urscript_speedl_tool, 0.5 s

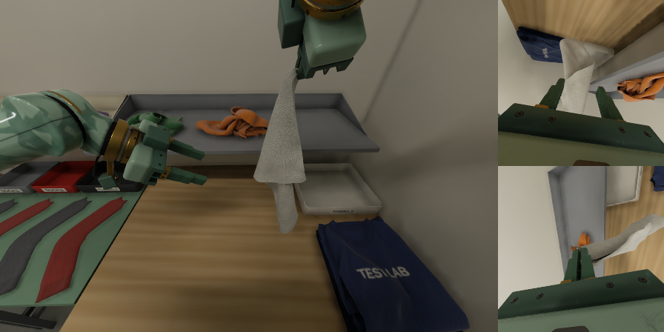R 89 52 312, 12 66 74, 17 73 -67, 4. L -108 230 271, 73 62 29, -23 -17 96, 60. Base. Head 0 40. Camera 639, 0 64 76, 100 0 0

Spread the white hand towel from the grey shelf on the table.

speedl(in_tool([0.000, 0.000, 0.000, 0.00, 0.00, 0.00]), a=5) # right
rq_move(250) # right
speedl(in_tool([0.000, 0.000, 0.000, 0.00, 0.00, 0.00]), a=5) # left
rq_move(117) # left
set_base([0.000, 0.000, 0.000])
set_head([0.00, 0.00])
